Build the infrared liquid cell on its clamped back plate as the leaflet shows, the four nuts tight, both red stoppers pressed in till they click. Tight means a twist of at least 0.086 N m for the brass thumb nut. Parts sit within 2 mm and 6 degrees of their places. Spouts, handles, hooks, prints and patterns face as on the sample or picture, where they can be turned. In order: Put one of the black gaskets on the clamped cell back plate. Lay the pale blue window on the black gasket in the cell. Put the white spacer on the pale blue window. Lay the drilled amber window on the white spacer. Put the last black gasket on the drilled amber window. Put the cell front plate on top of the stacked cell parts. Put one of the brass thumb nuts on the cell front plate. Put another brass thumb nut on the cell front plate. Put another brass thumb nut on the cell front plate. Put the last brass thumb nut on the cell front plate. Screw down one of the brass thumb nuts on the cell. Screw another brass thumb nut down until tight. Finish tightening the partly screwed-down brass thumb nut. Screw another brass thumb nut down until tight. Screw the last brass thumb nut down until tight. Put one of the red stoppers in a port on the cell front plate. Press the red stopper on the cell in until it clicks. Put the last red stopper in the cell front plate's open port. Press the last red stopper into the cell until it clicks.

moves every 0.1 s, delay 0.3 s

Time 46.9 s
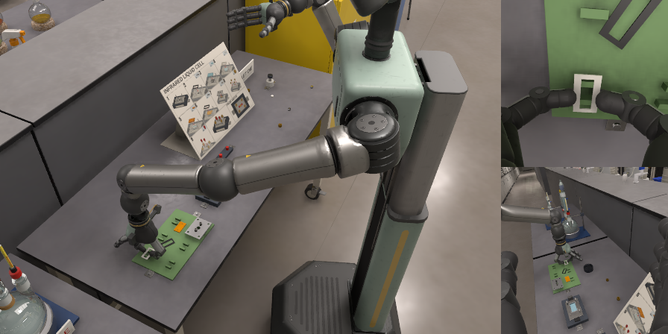C542 R497664592429508430430505572126t500425645i523574647m500574647r477574647e593716625 L422782460500600500589500455016t500519628i523404635m500485630r477401632e485681435

L501497499i500506504m500504498r500507504
L501495499i500505503r500506504
L502493499
L502493500
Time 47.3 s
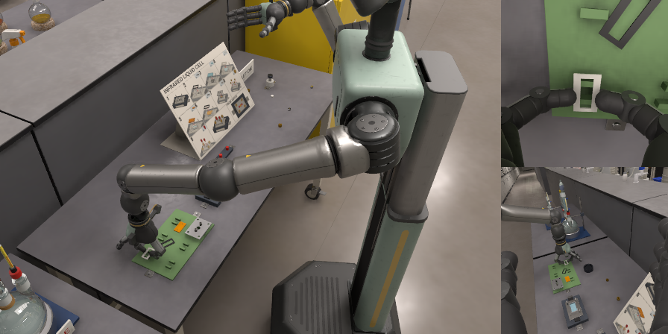C542 R497664592429508430430505572126t500425645i523574647m500574647r477574647e593716625 L422781460500600500589500455015t500519629i523410639m500486630r477410638e485681435

L501493499i500502501r500502501
hold
hold
hold
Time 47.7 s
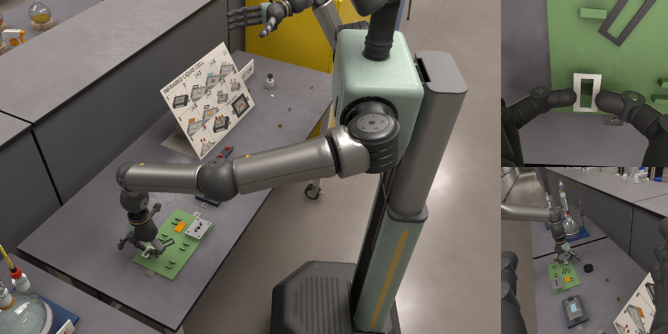C542 R497664592429508430430505572126t500425645i523574647m500574647r477574647e593716625 L423779461500600500589500455015t500519629i523414641m500486630r477415642e485679433

hold
L502499499
hold
L502499499
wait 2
L502492500
L504484502
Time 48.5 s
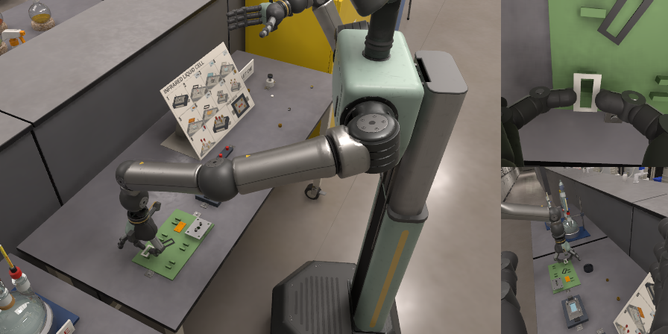C542 R497664592429508430430505572126t500425645i523574647m500574647r477574647e593716625 L423778461500600500589500455015t500519629i523415642m500486630r477416642e485679433

L509477510
L515475520e498481493
L522481531e497481500
L528489540e497484508
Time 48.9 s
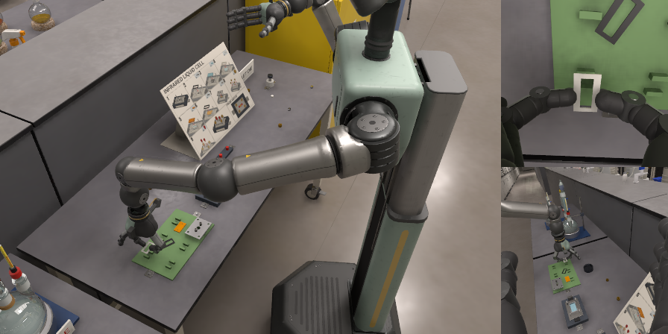C542 R497664592429508430430505572126t500425645i523574647m500574647r477574647e593716625 L424774462500600500589500455015t500519629i523415642m500486630r477416642e485677431

L531496543500501499500e498493513
L531497543e498499516
L531499542e498497520
L531499543501501500500e497495524
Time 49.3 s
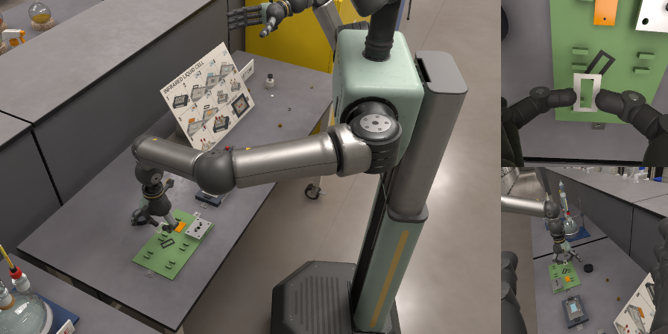C542 R497664592429508430430504572126t500425645i523574647m500574647r477574647e593716625 L433767476500600499589500455015t500519629i523415642m500486630r477416642e484670429

L531500543e499501524
L532499544e500502527
L531499543e500495533
L530498543e502494534
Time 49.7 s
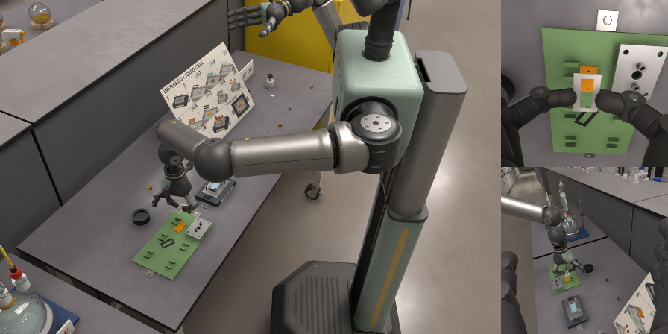C542 R497664592429508430430505572126t500425645i523574647m500574647r477574647e593716625 L446767495500600500589500454015t500519629i523415642m500486630r477416642e483668437

L531500543501501500500
L531503541
L526510535
L520515527500500500500
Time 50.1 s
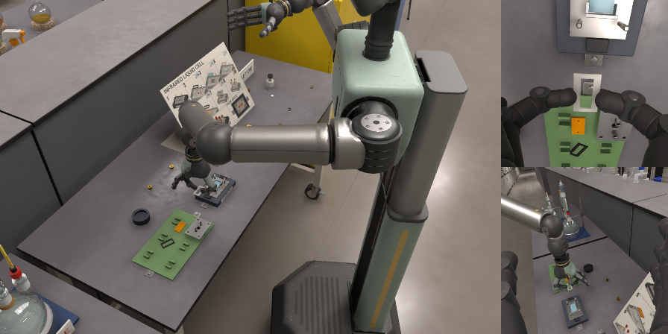C542 R497664592429508430430505572126t500425645i523574647m500574647r477574647e593716625 L459767515500600500588500453015t500519629i523415642m500486630r477416642e483667450

L512518515
L505515504
L502509499
hold
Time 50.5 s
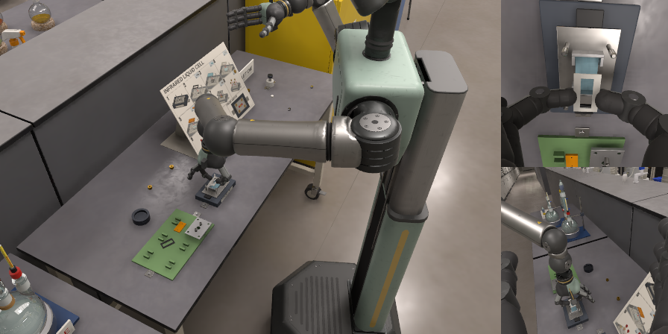C542 R497664592429508430430505572126t500425645i523574647m500574647r477574647e593716625 L469773529500600500588500453015t500519629i523415642m500486630r477416642e485672463

hold
hold
hold
hold
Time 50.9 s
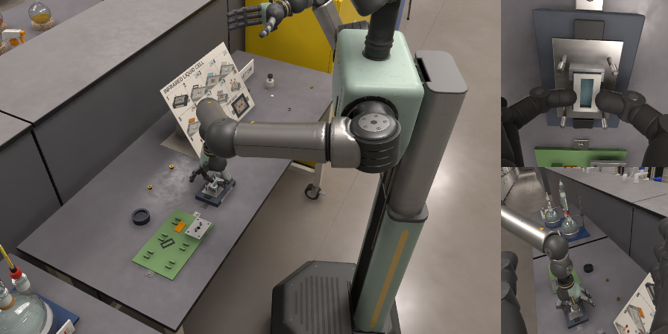C542 R497664592429508430430504572126t500425645i523574647m500574647r477574647e593716625 L470776530500600500588500453015t500519629i523415642m500486630r477416642e486675465

L500499499
hold
hold
hold
hold
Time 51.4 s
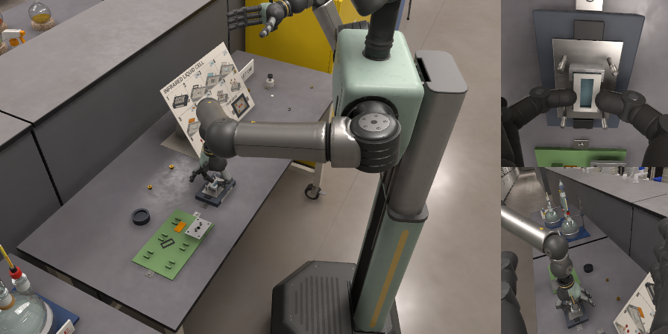C542 R497664592429508430430505572126t500425645i523574647m500574647r477574647e593716625 L469776530500600500588500453015t500519629i523415642m500486630r477416642e486675465

L501500499
L501501498
L501503498
L501504499
L501504499
L500503499
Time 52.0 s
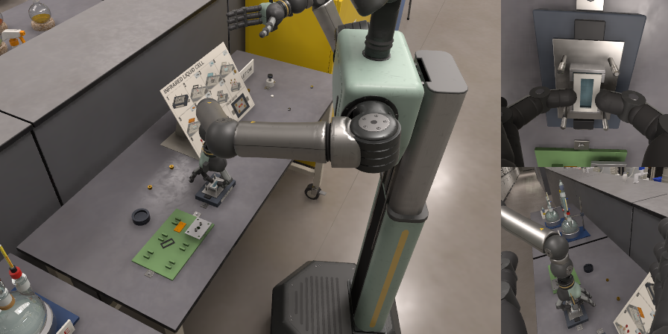C542 R497664592429508430430505572126t500425645i523574647m500574647r477574647e593716625 L469777530500600500588500453015t500519629i523415642m500486630r477416642e486675465

L500501499500500500500
L501499499
hold
hold
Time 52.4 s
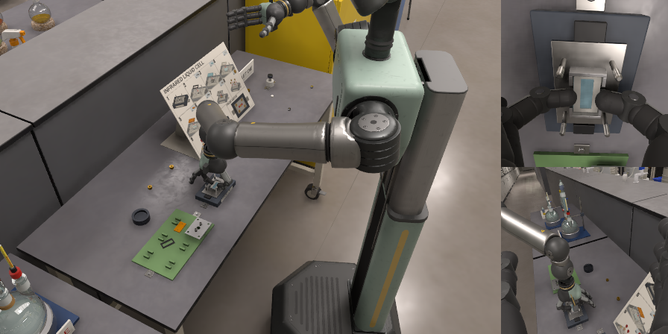C542 R497664592429508430430504572126t500425645i523574647m500574647r477574647e593716625 L469778530500600500588500453015t500519628i523415642m500486630r477416642e487676465

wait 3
Lt500499500m500503499
Lm500501500
Lt500501500m500499500
hold
Lt500502500m500498500
Lt500502500m500498500
Lt500505500m500496500
Lt500504500i500499499m500495500r500499499
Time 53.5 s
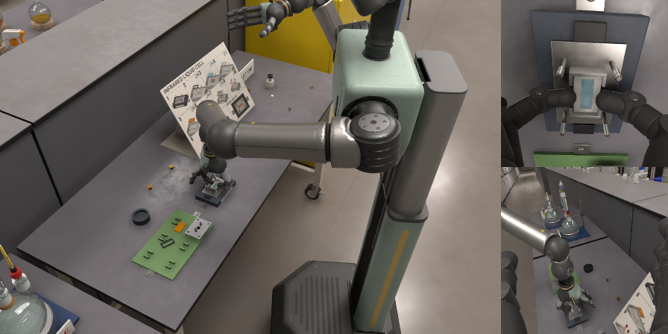C542 R497664592429508430430505572126t500425645i523574647m500574647r477574647e593716625 L469778530500600500588500453016t500519628i523415642m500485630r477416642e487676465

Li500491494r500491494
Lt500501500i500487492m500497500r500486491
Li500488492r500486491
Li500490493r500490493
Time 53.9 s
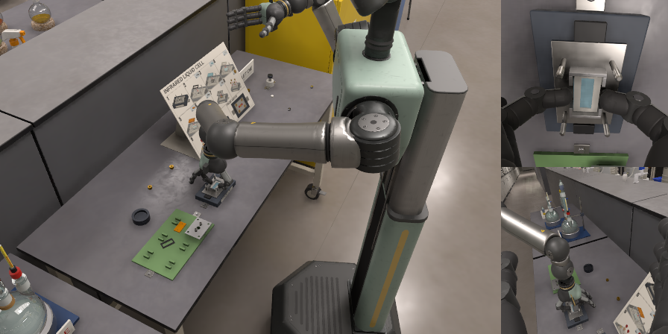C542 R497664592429508430430505572126t500425645i523574647m500574647r477574647e593716625 L469778530500600500588500453024t500523628i523415642m500481630r477415642e487676465

Li500495495r500494495
Li500496497
L501498499i500496496
L501497499
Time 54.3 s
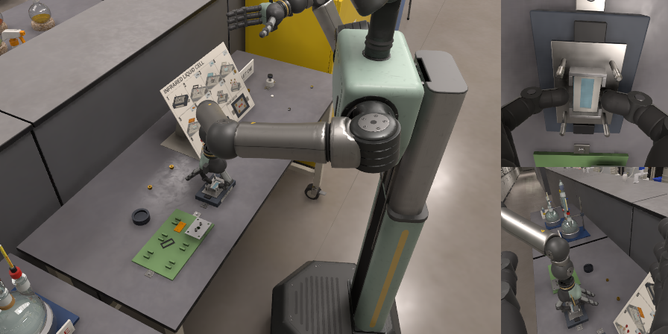C542 R497664592429508430430505572126t500425645i523574647m500574647r477574647e593716625 L469778530500600500588500453027t500524628i523402634m500479630r477400632e487676465

L501495498t500502500i500497497m500497500
L501490498t500506500m500493500
L499484497500503500500t500509501m500490500
L495478491500513500500
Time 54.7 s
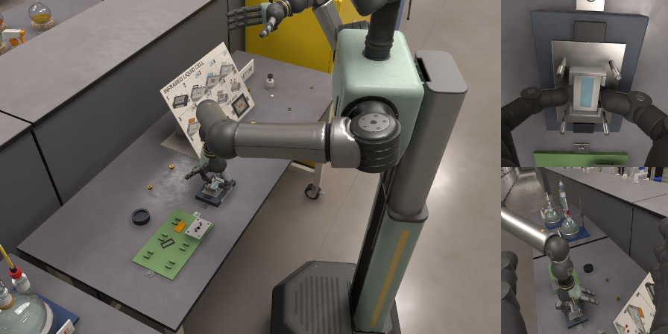C542 R497664592429508430430505572126t500425645i523574647m500574647r477574647e593716625 L469778530500600500588500453027t500524628i523399630m500479630r477398630e487676465

L490476482500524500500
L483481469500533500500
L479490462501538500500
L477496459501540500500e494481474
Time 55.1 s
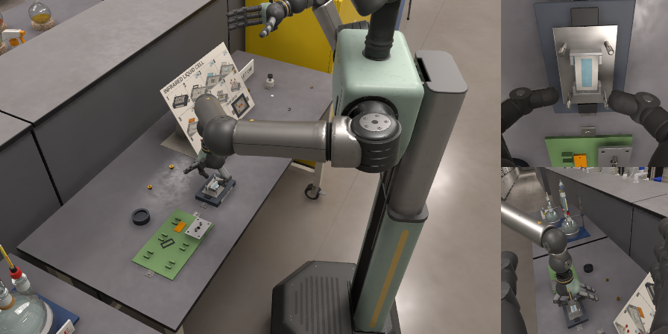C542 R497664592429508430430505572126t500425645i523574647m500574647r477574647e593716625 L468770527500600500581500441043t500531629i523398629m500470630r477398629e485672463

L477498460500539500500e496482479
L477499461500539500500e497485480
L478500461500540500500e498487480
L478504461500539501500e499489482
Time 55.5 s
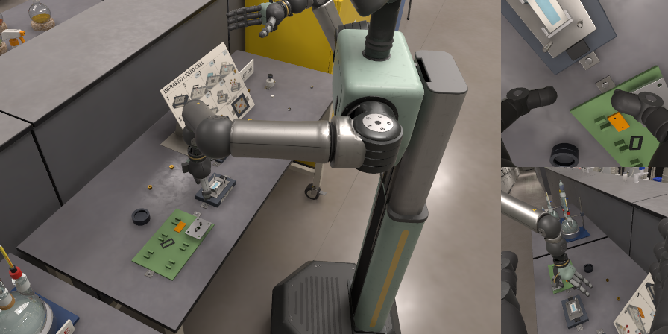C542 R497664592429508430430504572126t500425645i523574647m500574647r477574647e593716625 L459767511500600500537500407046t500533629i523398629m500469630r477398629e482663451

L479510463500538501500e500495488
L484518470500533500500e499509491
L490523480500527500500e499516497
L496522490500518500500e500515503
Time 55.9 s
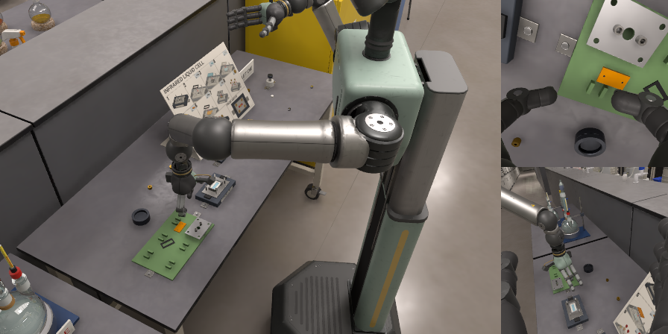C542 R497664592429508430430505572126t500425645i523574647m500574647r477574647e593716625 L449768494500600500479500402046t500533629i523398629m500469630r477398629e482657442

L499515497500510501500
hold
L502501499
hold
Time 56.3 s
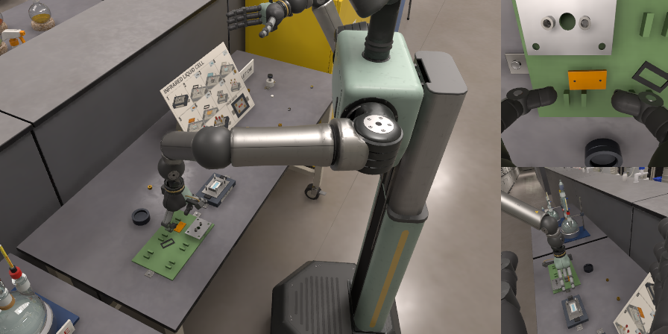C542 R497664592429508430430505572126t500425645i523574647m500574647r477574647e593716626 L445777488501600500447500415046t500533629i523398629m500469630r477398629e482661440

hold
L501500499
L501502499
L501504499
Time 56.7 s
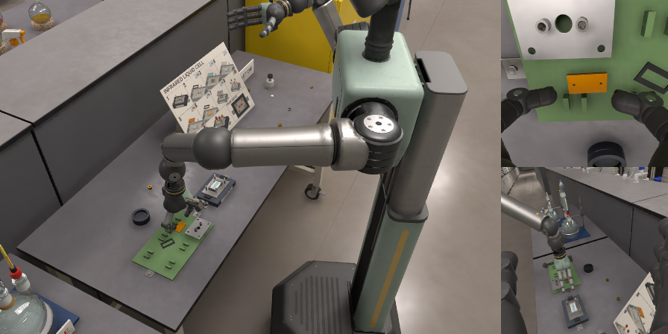C542 R497664592429508430430505572126t500425645i523574647m500574647r477574647e593716626 L445778487500600500446500416046t500533629i523398629m500469630r477398629e482662440

L501504498
L500504498500501500500e501509500
L500505498e501512499
L501505498e501509500
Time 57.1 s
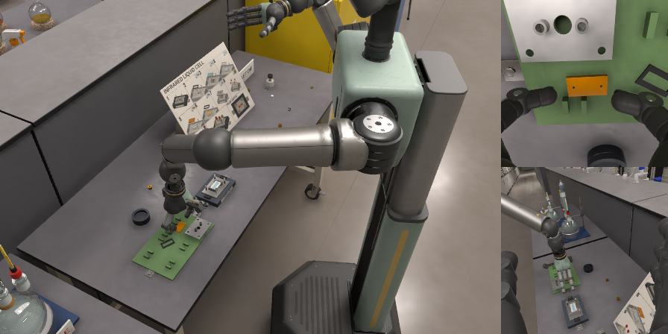C542 R497664592429508430430505572126t500425645i523574647m500574647r477574647e593716626 L445779487500600500446500416046t500533629i523398629m500469630r477398629e482663440

L501505499
L501504499
L501505499
L501504499
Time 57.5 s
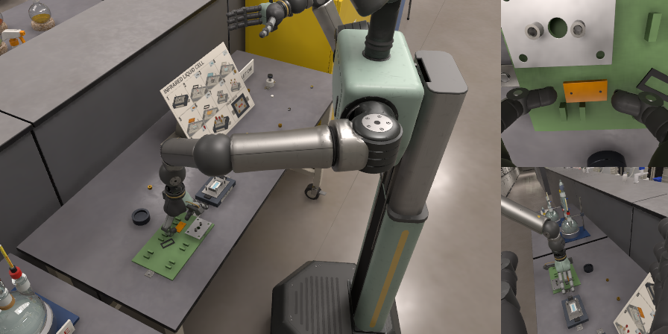C542 R497664592429508430430505572126t500425645i523574647m500574647r477574647e593716625 L444782487500600500445500416046t500533629i523398629m500469630r477398629e482667440

hold
L501499499t500501501
Lt500499500i500502501m500503499r500501501
Lt500498500i500506505m500505499r500506505
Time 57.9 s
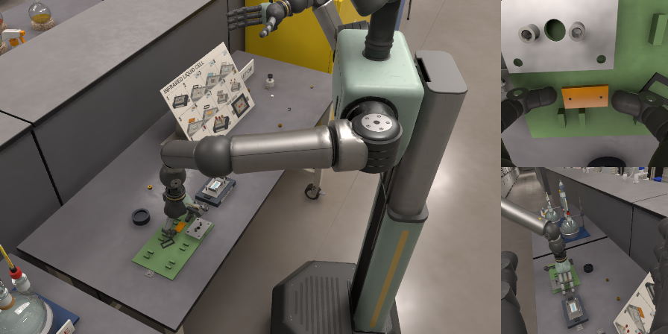C542 R497664592429508430430505572126t500425645i523574647m500574647r477574647e593716625 L445784487500600500445500416046t500533629i523398629m500469630r477398629e483668440

Li500506505
Lt500498499i500505504r500506505
Lt500498499i500506505m500502500r500506505
Lt500498500i500494495m500500501r500494495
Lt500495500m500503501
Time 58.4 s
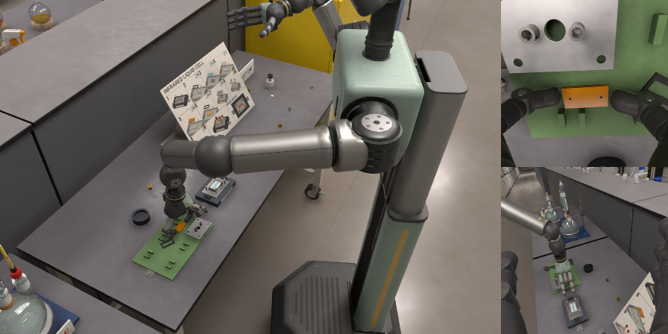C542 R497664592429508430430505572126t500425645i523574647m500574647r477574647e593716625 L445784487500600500445500416041t500531629i523403634m500473629r477403634e483668440

Lt500495500i500493494m500504501
Lt500495500
Lt500500499m500502499r500499499
Lt500498499i500504503m500505498r500503503
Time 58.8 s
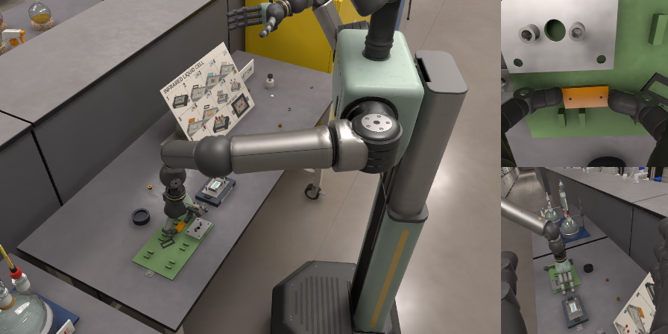C542 R497664592429508430430505572126t500425645i523574647m500574647r477574647e593716625 L445784487500600500445500416036t500528629i523399630m500474630r477398630e483668440

Li500506505r500506505
L501500499t500496499i500506505r500506505
Li500506504r500506505
Li500506505r500506505
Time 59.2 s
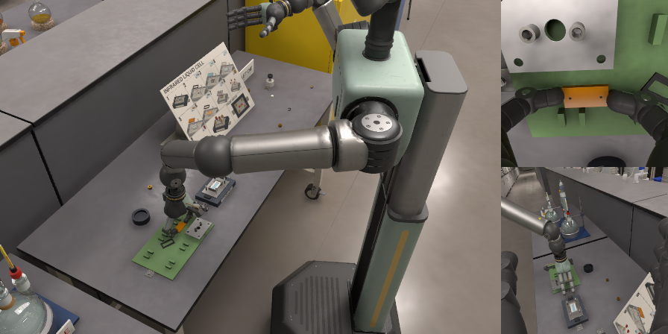C542 R497664592429508430430505572126t500425645i523574647m500574647r477574647e593716625 L445784487500600500445500416036t500528629i523399630m500475630r477399630e483668440

Li500506504r500506505
L501499499i500505504r500503502
L501497499i500507504
L501495499i500506504
